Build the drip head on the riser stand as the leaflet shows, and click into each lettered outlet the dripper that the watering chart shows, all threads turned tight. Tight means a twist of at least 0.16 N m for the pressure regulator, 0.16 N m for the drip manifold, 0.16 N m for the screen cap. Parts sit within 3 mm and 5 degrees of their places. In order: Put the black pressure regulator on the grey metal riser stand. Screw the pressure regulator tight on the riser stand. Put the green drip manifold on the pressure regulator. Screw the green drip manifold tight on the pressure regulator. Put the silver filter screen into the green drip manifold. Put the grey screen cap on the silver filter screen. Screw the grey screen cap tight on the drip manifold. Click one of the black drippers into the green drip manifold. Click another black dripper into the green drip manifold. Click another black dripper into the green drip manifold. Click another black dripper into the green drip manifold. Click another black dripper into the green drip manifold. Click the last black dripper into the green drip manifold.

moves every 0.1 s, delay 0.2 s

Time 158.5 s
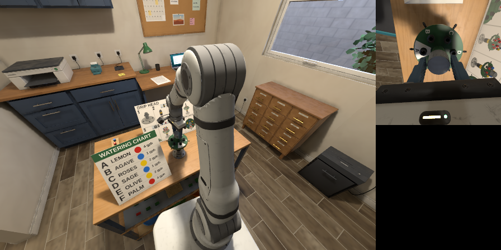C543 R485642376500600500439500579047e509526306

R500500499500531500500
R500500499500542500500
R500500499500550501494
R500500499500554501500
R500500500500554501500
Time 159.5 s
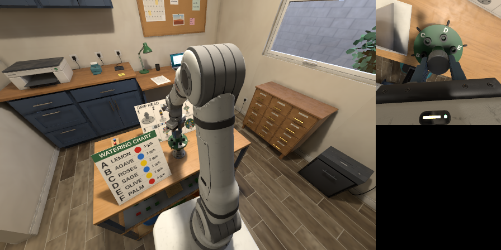C543 R485642376500600500567500574039e509526307

R500500500500554500500
R500500500500555501500
R500500500500555501500
R500500500500555501500
R500500500500554501500
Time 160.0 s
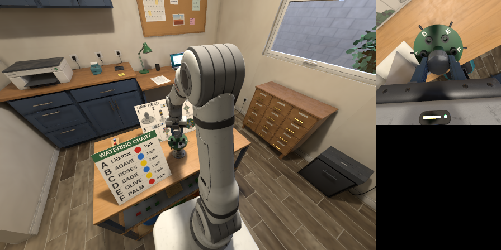C543 R485642376500600500599500488039e509526307

R500500500501554501500
R500500500501555501500
R500500500500555501500
R500500500501555501500
R500500500501554500500
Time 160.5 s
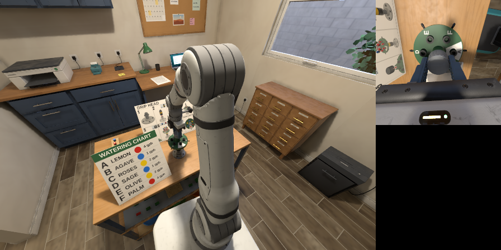C543 R484643375500600499548499412039e509526307

R500500500501554500500
R501500500501555501500
R501500500501554501500
R500500500501547500500
R500500499500538500500
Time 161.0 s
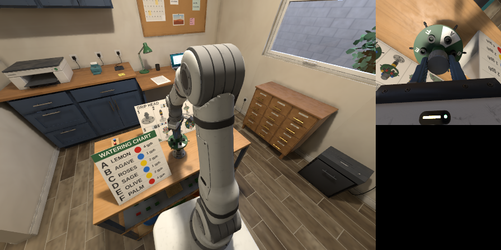C543 R484643376500600499456499410039e509526307

R501500499500523500500
hold
hold
hold
R500500499500494500510
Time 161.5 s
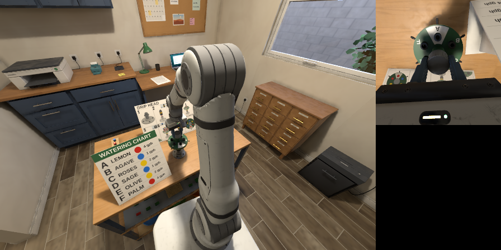C543 R485643376500600500416500446039e510526306

R500500499500487499508
R500500499500477499500
R500499500500468500500
R500499500500458500500
R501499500500450500500
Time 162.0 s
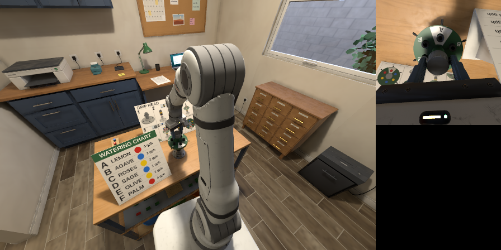C543 R484643375500600500429500429047e509526307

R500500500500446500500
R500500500500446500500
R500500500500446500500
R500500500500445500500
R500500500500445500500
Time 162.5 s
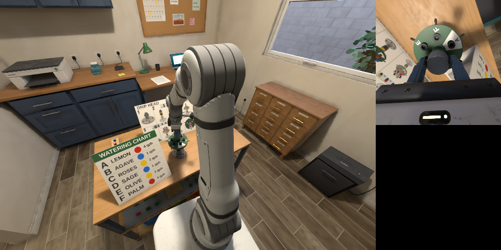C543 R485643375500600500509500400047e509526306

R500500500500445500500
R500500500501446500500
R500500500501446500500
R500500500500446499500
R500500500500445499500
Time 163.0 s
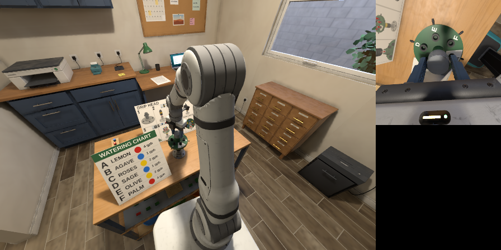C543 R484643375500600500587500450047e509526306

R500500500500445499500
R501499500500446500500
R500499500500446500500
R500500500500446500500
R500500500500445499500
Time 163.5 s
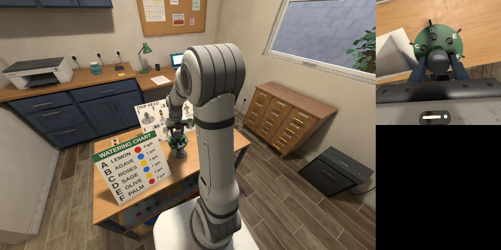C543 R485643376500600500591500542047e509526307

R500500500500445499500
R500500500500445500500
R500500500500446500500
R500500500500446500500
R500500500501447500500
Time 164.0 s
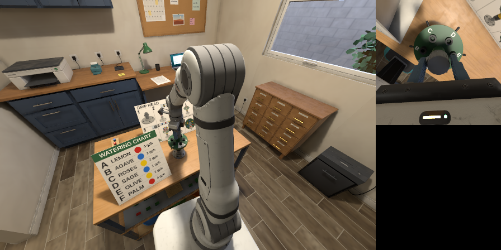C543 R485643375500600500518500598047e509526307

R500500500501453500500
R501499500500462500500
R500499500500477500500
R500500500
hold
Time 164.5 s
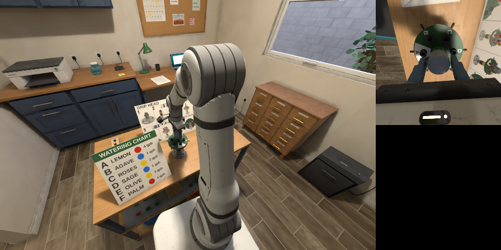C543 R485643376500600500442500582047e509526307

hold
hold
R500500500500505500487
R500500500500512500500
R500500500500523500500
R500500500500532500500
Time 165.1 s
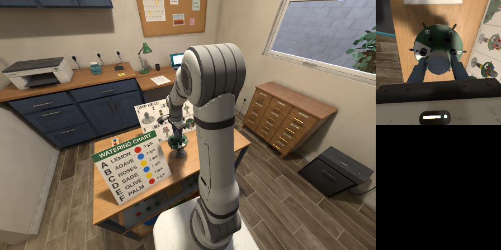C543 R485643376500600500441500581047e509526306

R500500499500542500500
R500500499500550500500
R500500499499554500494
R500500500499555501500
R500500499500556501500
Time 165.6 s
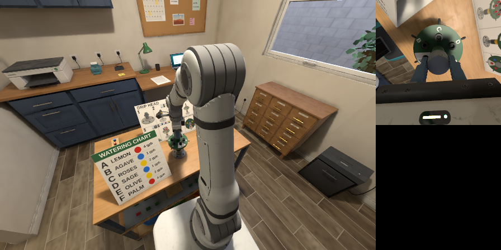C543 R484643375500600500498500600040e509526306

R500500499500556501500
R500500500500556501500
R500500500500555501500
R500500499500555501500
R500500500500555501500
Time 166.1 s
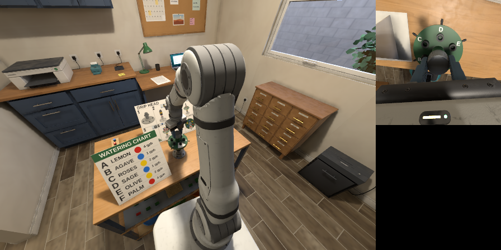C543 R485643375500600500581500558040e509526306

R500500500500556501500
R500500500500556501500
R500500500500556501500
R500500500500555501500
R500500500501555501500
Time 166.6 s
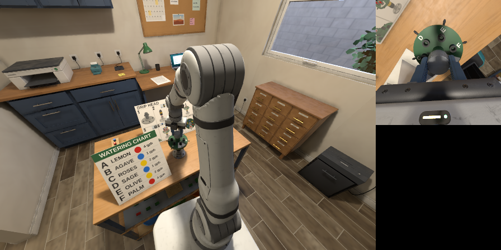C543 R485643376501600500594499466040e509526307

R500500500501555501500
R500500500501556501500
R500500500501555501500
R500500500501550501500
R500500500501544501500
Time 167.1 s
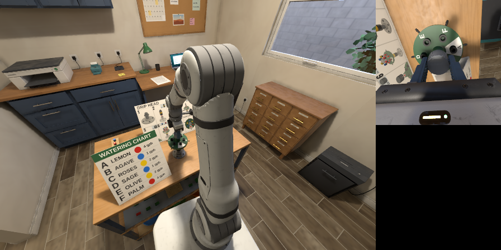C543 R485643375501600499526499403040e509526307

R501500499501537500500
R501500500500531500504
R500500500500524500500
R500500500500518500500
R500500500500510500500
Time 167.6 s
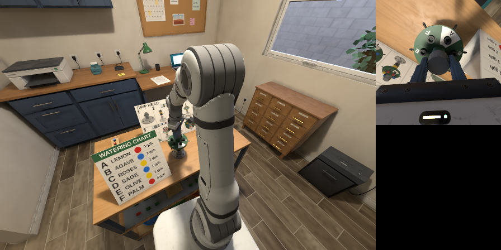C543 R485643375500600500458500409040e509526307

hold
hold
R500500500500503500504
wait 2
R500500500500502500510
hold
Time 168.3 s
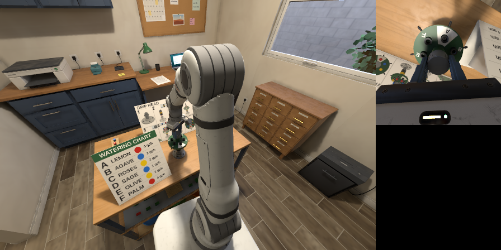C543 R484643376500600500445500417040e509526307

hold
hold
hold
hold
R500486500500499500478
R496474501500497500500
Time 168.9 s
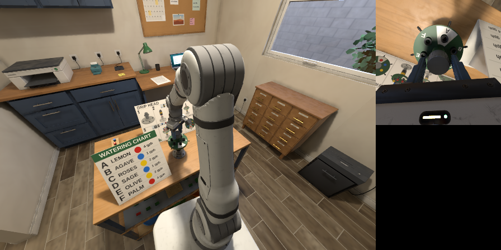C543 R484643376500600500443500418050e509526307

R479474509500488499500
R461485518499478498500
R449494525499472497500
R447498524499471497500
R447500521500471497500
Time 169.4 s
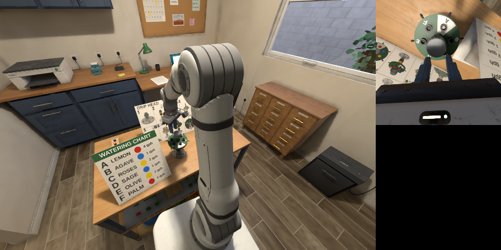C543 R477634379501600499457500410028e507526307

R447503521500471497500
R446506521500470497500
R446508518500468497500
R446511515501467497500
R446514513502466497500
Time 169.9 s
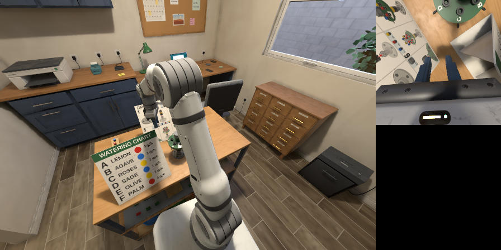C543 R450635391508600500507500400028e491536320

R446517511503464497500
R446519508503463497500
R446522505503462497500
R446524503503462498500
R447525502504462498500
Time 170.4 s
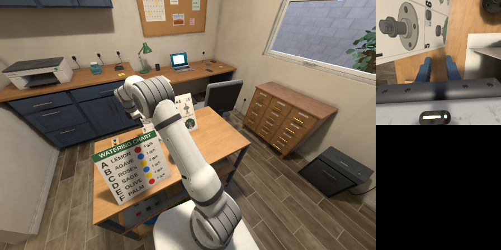C543 R423643397511599509564500423028e474550327

R447525501505462499500
R446524501505461500500
R445524502504462500500
R445525503504463500500
R446526504504463501500
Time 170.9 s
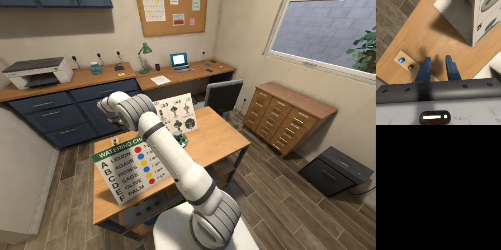C543 R396655399505598521598500479028e458565329

R448528505504464502500
R452530506504467502500
R463532505503474502500
R477529504502482502500
R490517503502491502500
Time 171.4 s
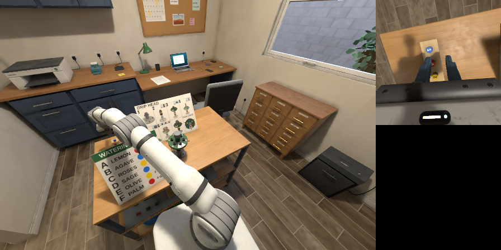C543 R369669401489596525591499541028e446587331

R497506501501497501500
hold
hold
hold
R502508503
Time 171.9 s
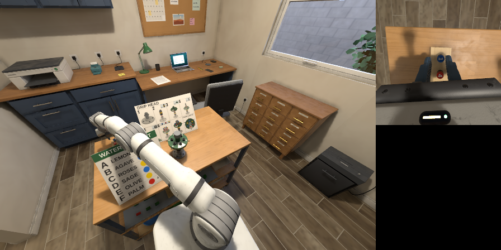C543 R363677402484596525583500556028e444597332

R503517504
R503522504
R501517502
R501510500
hold
hold
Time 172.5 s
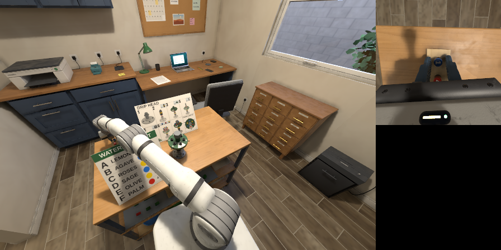C543 R364684403484596525583500556028e443601333

hold
hold
R500500500500500500484
hold
hold
R500499500
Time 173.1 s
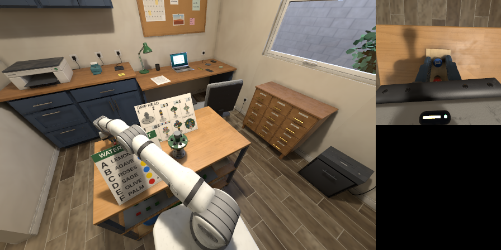C543 R364685403484596525583500556028e443601334

hold
hold
R500500500500500500494
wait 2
R500486499
R503473499500503500500
R519465497500515500500
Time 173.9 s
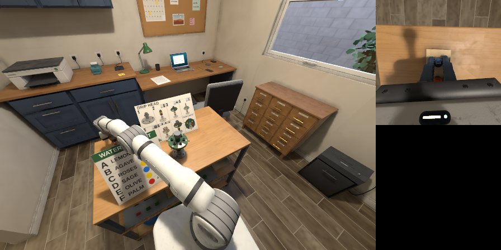C543 R364685403484596525583500556016e443602334

R537468495500528500500
R549470494500534500500
R553471493499535500500
R554473493499535500500
R553473493500536499500
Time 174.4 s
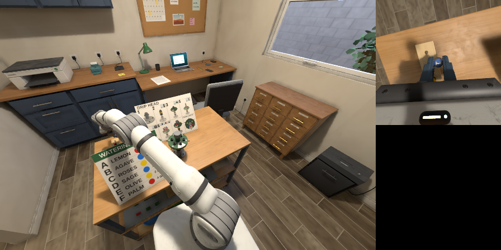C543 R375670401491595529596500528016e449581330

R553472492500537499500
R553472493499538499500
R554471493499540500500
R554471492499541500500
R553471492500543499500
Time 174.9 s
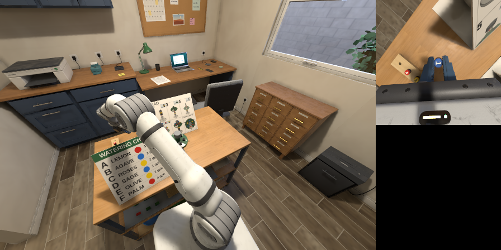C543 R402657398510595528594501466016e460560326

R553472492499545499500
R553474492499546500500
R554476491499546500500
R555479491499545500500
R556483491499544499500
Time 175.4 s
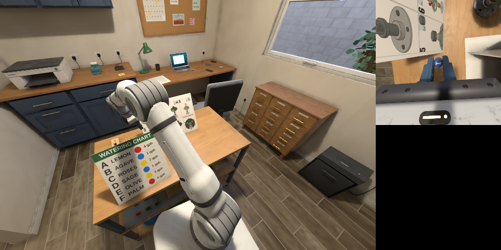C543 R429643393526596514545500411016e473548324

R557487490499543499500
R557492489500541500500
R556497489500539500500
R555503490499538500500
R551512491499538500500
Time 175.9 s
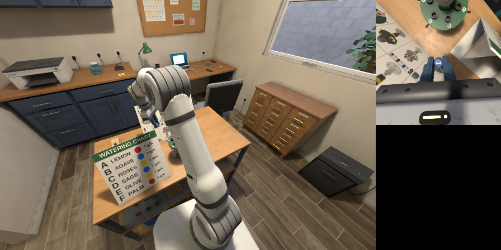C543 R457635388528596492471500404016e488539323

R544521492500536499500
R528526494500526499500
R511526497500514500500
R502517499500505500500
hold
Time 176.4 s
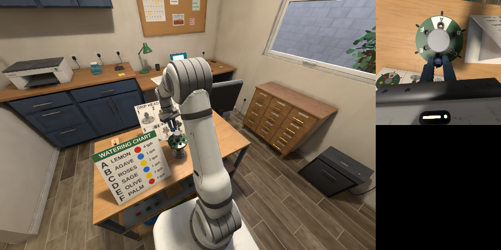C543 R480642383518596477421500438016e500536324

R500500500
hold
hold
R500500500
R499502500
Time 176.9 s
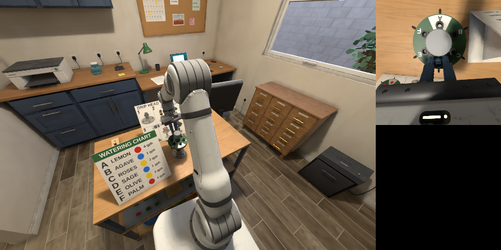C543 R480646383517596476418500442016e500537326

R499505501
R499506501
R500506500
R500505500
R500507500
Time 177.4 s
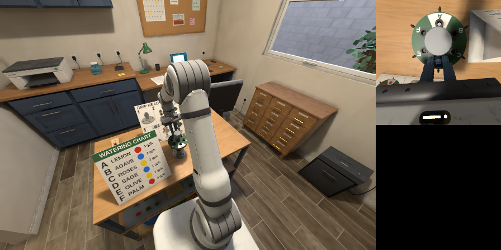C543 R480648383517596476419500442016e499538327

R499507501
R499506501
R499507501
R499508501
hold
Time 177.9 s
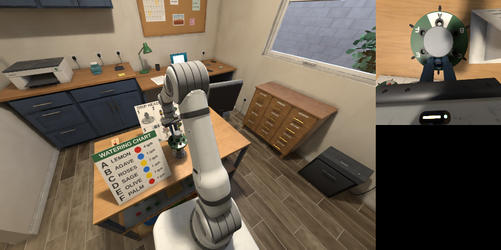C543 R480650383518595476419500442016e498539328

R499507501
hold
hold
R499503501
R499499501
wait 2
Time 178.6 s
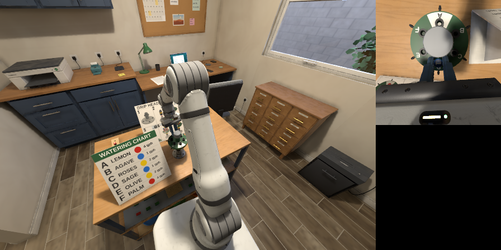C543 R480650383518595475419500442016e498539328

R500500500500500500500
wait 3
R500500500500500500510
R500500500500500500508
hold
hold
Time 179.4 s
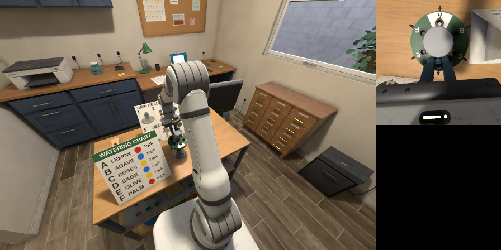C543 R480650383518595476419500442016e499539328

hold
hold
R498486500501499501504
R493474501501498501500
R476470503503494502500
R458478505503491503500
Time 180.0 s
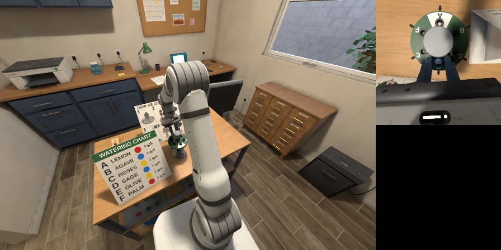C543 R480649383518595476419500442024e499538327

R446486503504489504500
R443492500504488504500
R443499495504488504500
R442505492503488504500
R444511488503488505500
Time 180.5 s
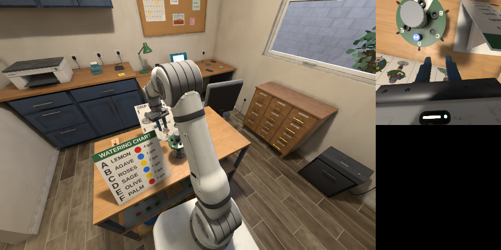C543 R460638385516597484429500430028e492537323

R446513485504488505500
R448518482504489505500
R449521480503489505500
R451523478502489505500
R453523476502490505500
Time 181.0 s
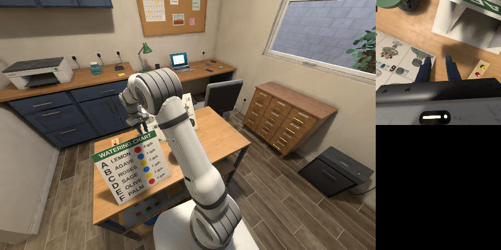C543 R432644379511599493445501417028e480542321

R454525475502491505500
R454526475502492504500
R454527476501492504500
R455528477501493504500
R457532480501494503500
